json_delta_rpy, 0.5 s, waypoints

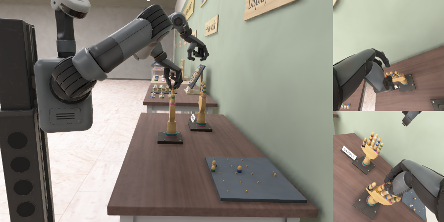R 507 144 1005, 1 2 -100, 99 -15 1, 3, tips 17 38 123, 24 56 124, 6 59 124, -14 43 57. L 655 195 1124, 0 0 -100, -100 -3 0, 14, tips 17 -25 107, 26 -68 110, 6 -44 75, -13 -40 67. Base. Camera 130 -974 1156, 29 93 -23, 96 -29 3

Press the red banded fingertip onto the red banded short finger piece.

{"right": {"position": {"x": -0.5, "y": -1.4, "z": -19.3}, "rotation": {"roll": -0.6, "pitch": 1.0, "yaw": 0.0}, "grip": 0.00, "thumb": {"thumb_x": 4.1, "thumb_y": 27.3, "thumb_z": -12.9}, "index": {"index_x": -1.0, "index_y": -14.8, "index_z": -6.5}, "middle": {"middle_x": 0.0, "middle_y": -15.4, "middle_z": -7.5}, "ring": {"ring_x": 0.1, "ring_y": 0.1, "ring_z": 0.0}}, "left": {"position": {"x": 2.6, "y": 0.7, "z": -1.5}, "rotation": {"roll": 0.0, "pitch": 0.1, "yaw": 0.0}, "thumb": {"thumb_x": 0.1, "thumb_y": 0.0, "thumb_z": 0.0}, "index": {"index_x": -0.3, "index_y": 0.5, "index_z": -0.1}, "middle": {"middle_x": 0.0, "middle_y": 0.1, "middle_z": -0.1}, "ring": {"ring_x": -0.2, "ring_y": -0.3, "ring_z": -0.4}}}
